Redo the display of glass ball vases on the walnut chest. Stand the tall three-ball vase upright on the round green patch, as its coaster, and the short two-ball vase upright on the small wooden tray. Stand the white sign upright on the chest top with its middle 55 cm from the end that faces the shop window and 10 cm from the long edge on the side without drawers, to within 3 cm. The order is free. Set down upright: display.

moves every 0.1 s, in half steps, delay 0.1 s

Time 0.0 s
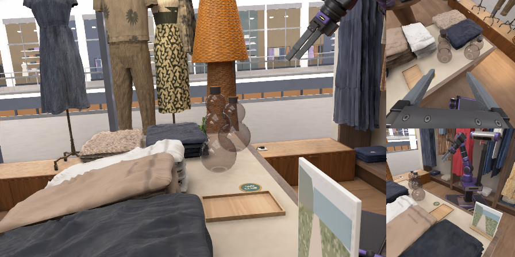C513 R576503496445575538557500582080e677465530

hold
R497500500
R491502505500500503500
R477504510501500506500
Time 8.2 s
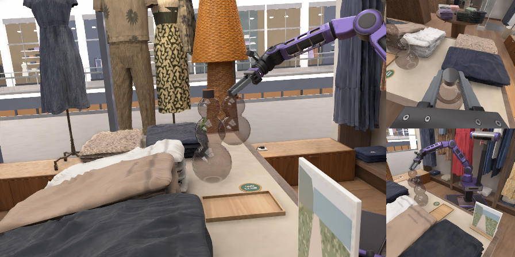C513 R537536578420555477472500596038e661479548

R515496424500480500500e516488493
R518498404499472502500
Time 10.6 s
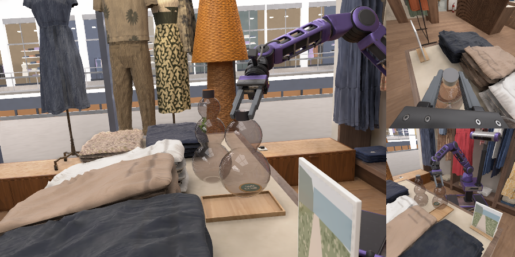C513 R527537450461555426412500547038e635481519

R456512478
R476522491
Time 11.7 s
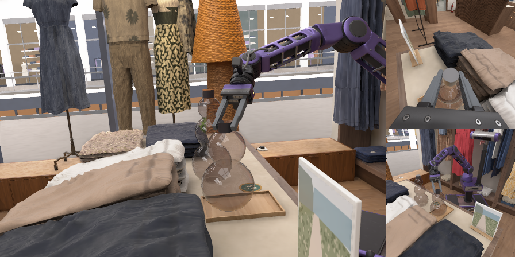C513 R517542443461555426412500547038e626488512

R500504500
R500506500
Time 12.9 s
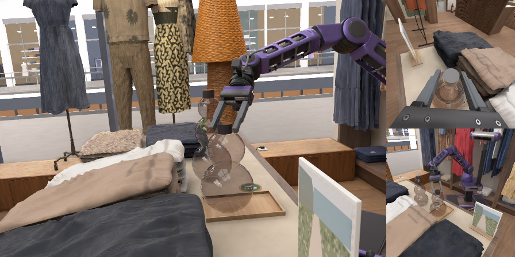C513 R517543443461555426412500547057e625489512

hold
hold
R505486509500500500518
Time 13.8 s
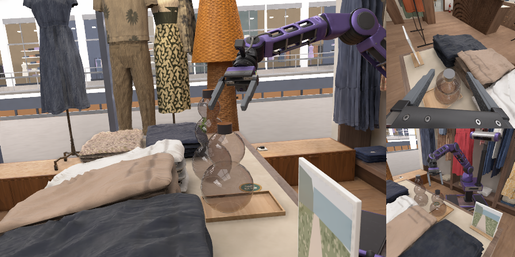C513 R520528452458556428414500550080e633482514

R490446582500510500500
R487456592501512498500
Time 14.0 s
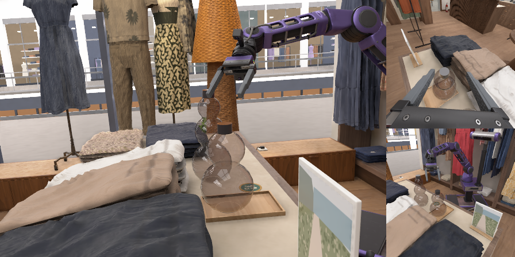C513 R519521460455556430416500554080e635480515

R489464594501512498500
R489474596500510500500
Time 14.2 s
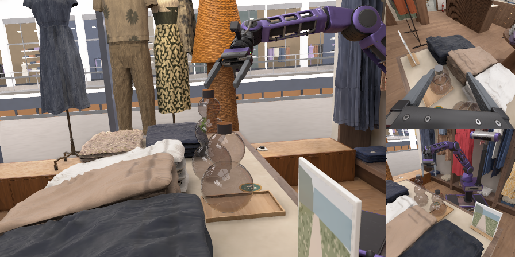C513 R518516470453556432418500557080e636480517

R488482598500510500500
R488494595501510498500
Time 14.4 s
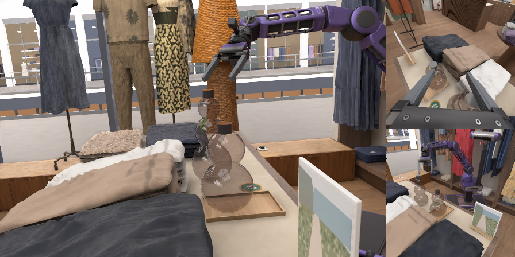C513 R516513481450556434420500561080e636480519

R489506586501508498500
R492514561500506500500e497514529
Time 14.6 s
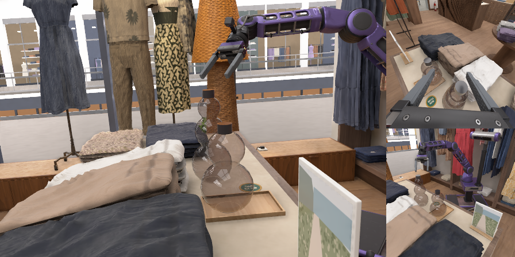C513 R515512491448557436423500564080e636481522

R496518537
R499510517
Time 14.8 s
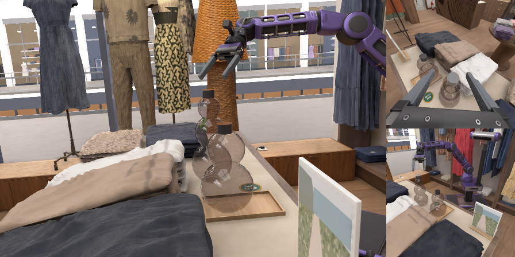C513 R514514499447557438424501565080e635483525

R499502504
hold
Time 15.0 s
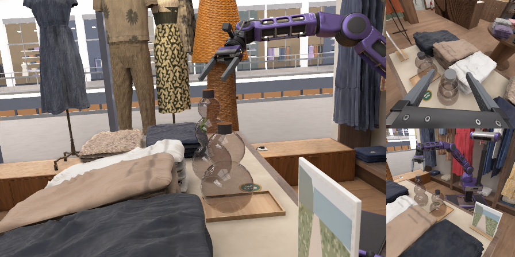C513 R514515501446557438425500566080e635484527

hold
R495514493
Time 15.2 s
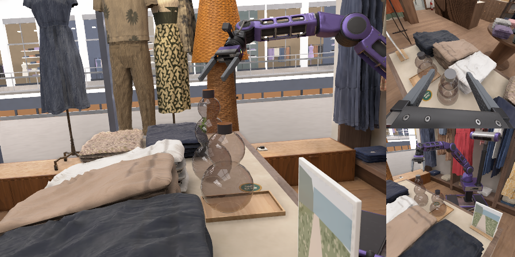C513 R514515501446557438425500566080e635484527

R488530486500500500484
R482542481
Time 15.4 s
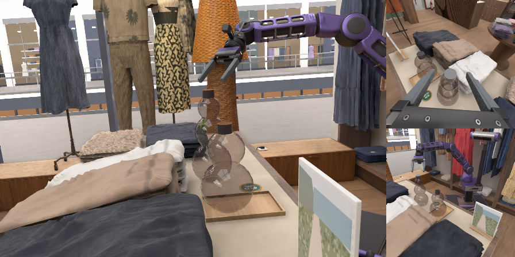C513 R513517500446557438425500566079e635484527

R482546478
R485538483
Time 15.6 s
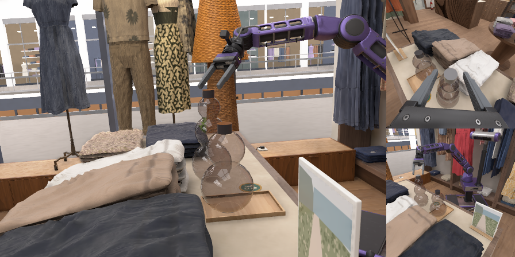C513 R511522498446557438425501566064e633485526

R492526488
R495514493
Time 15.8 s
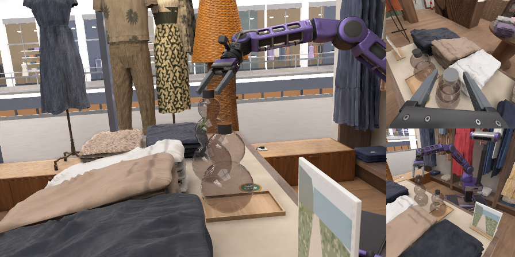C513 R510526496446557438425500566064e632486526

hold
hold
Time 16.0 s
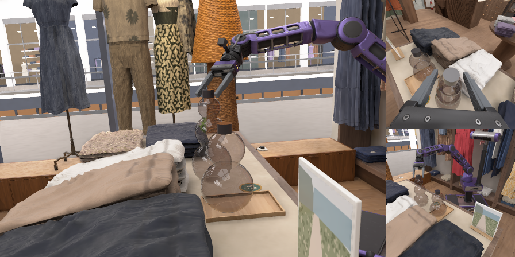C513 R509527495446557438425500566064e631487526

R500500500502500501460
R500500500502500501460
R500500500500500500460
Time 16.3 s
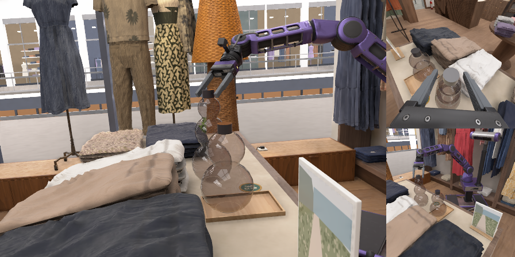C513 R509527495446557438425500566064e631487526

hold
R500500500500500500460
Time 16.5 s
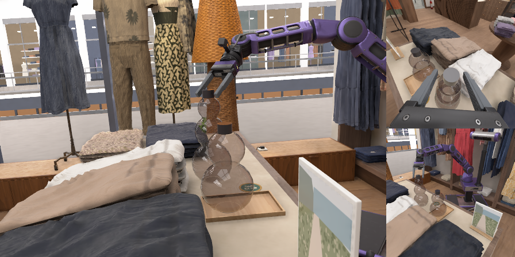C513 R509527495446557438425500566058e631487526

R500498500500500500460
R500498500500500500490
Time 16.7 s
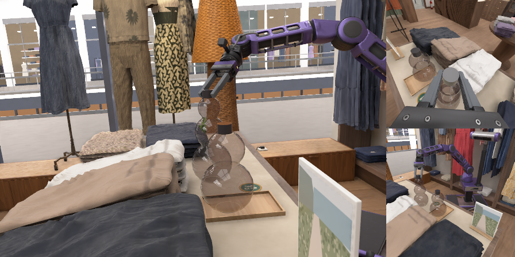C513 R509527495446557438425500566038e631487526

R500498500500500500490
R500496500500500500490
R500484500
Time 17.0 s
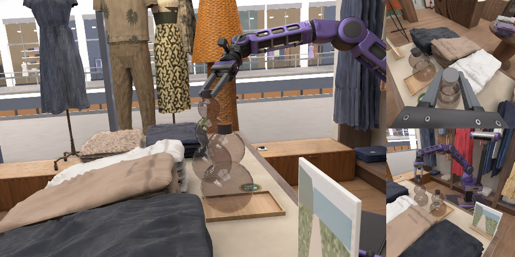C513 R509527495446557438425500566038e631487526

R502468501
R503458500
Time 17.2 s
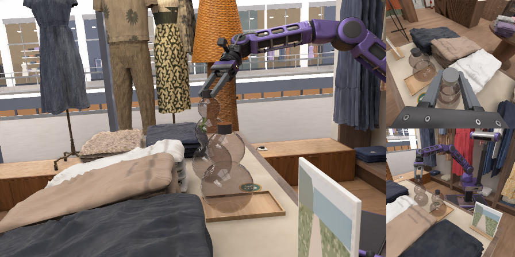C513 R509526495446557438425500566038e631487525

R502460501
R500476500
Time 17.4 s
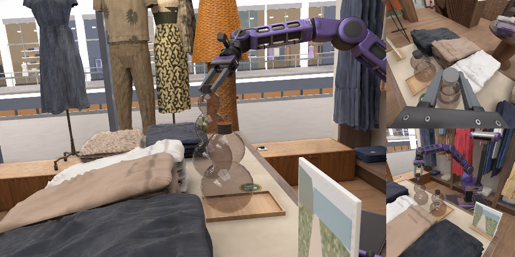C513 R509522495446558438425500566038e631487525

R500488500
R500496500
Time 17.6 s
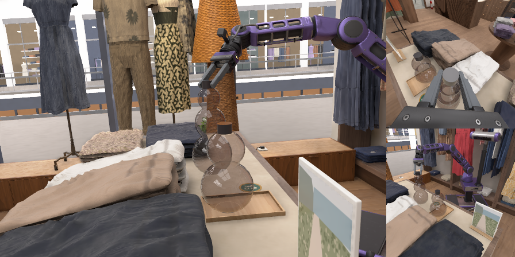C513 R509519495446557438425500566038e631486524

hold
R503498500
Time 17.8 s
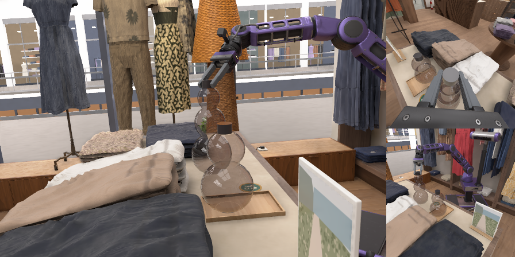C513 R509519495446557438425500566038e631486524

R516498490
R530496478
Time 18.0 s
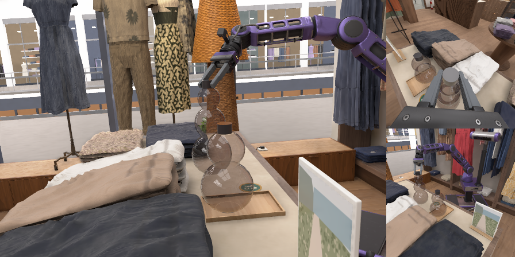C513 R510520495446557438425500566038e631486524

R553494463500498500500
R569496453500496500500
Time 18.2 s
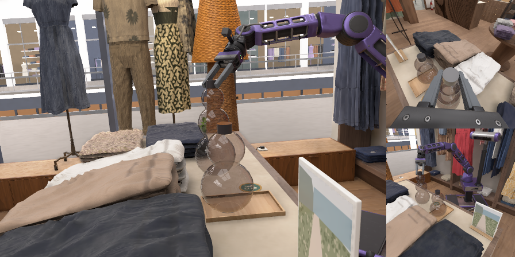C513 R514519492446557438425500566038e635483524

R578496445500494500500
R579498443501494498500
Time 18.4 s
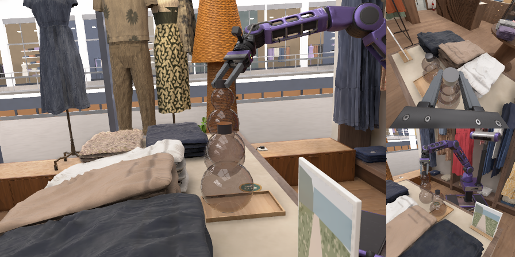C513 R522519486446556437424499564038e642477522

R573504448501494498500
R561510456
